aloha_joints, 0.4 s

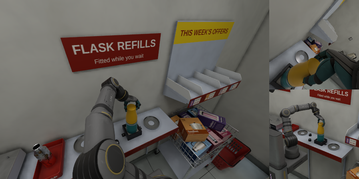R joints 109 -38 88 93 2 78 76, 442 -69 219, 0 0 -100, -9 -100 0, 49, tips 12 4 104, 18 65 105, 4 66 105. Torso joints 520. Base. Camera 19 120 653, 75 -37 -54, -44 -90 0
[1.909, -0.665, 1.535, 1.630, 0.039, 1.367, 1.333, 0.60, 0.012, 0.004, 0.104, 0.018, 0.065, 0.105, 0.004, 0.066, 0.105, 0.520, 0.000, 0.000, 0.000]

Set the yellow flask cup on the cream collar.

[1.896, -0.659, 1.531, 1.642, 0.035, 1.350, 1.321, 0.61, 0.012, 0.003, 0.104, 0.017, 0.067, 0.105, 0.003, 0.067, 0.105, 0.520, 0.000, 0.000, 0.000]
